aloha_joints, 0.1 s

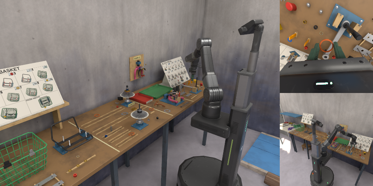R joints 42 43 72 0 59 -71, 456 -443 118, 8 -8 -99, -49 87 -11, 42. Torso joints 445. Base. Camera -466 1502 812, 60 -71 -38, -77 -64 -1
[0.729, 0.745, 1.253, -0.007, 1.024, -1.237, 0.38, 0.445, 0.000, 0.000, 0.000]

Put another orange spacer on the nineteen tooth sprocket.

[0.640, 0.652, 1.361, -0.017, 1.019, -1.117, 0.28, 0.445, 0.000, 0.000, 0.000]
